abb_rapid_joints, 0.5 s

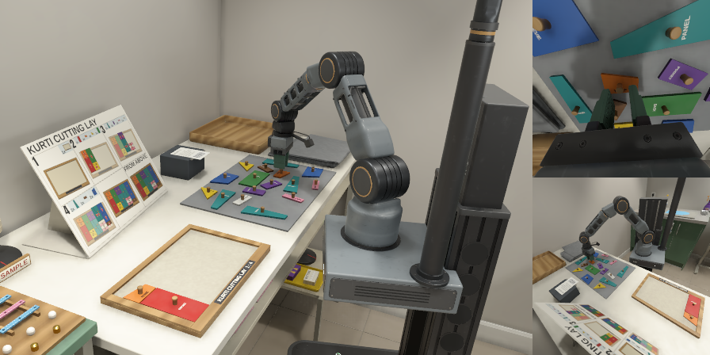R joints 56 35 95 0 51 -43, 332 -407 51, 0 1 -100, 22 97 1, 25. Torso joints 424. Base. Camera 255 1140 651, 7 -92 -39, -99 -10 5
MoveAbsJ [56.3,34.8,94.6,0.2,51.0,-43.4], vmax, fine, tool0;
g_MoveTo 25.3;
Set_torso [424.4];
Set_base [0.0,0.0,0.0];

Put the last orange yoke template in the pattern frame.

MoveAbsJ [56.5,35.6,94.4,0.3,50.4,-44.1], vmax, fine, tool0;
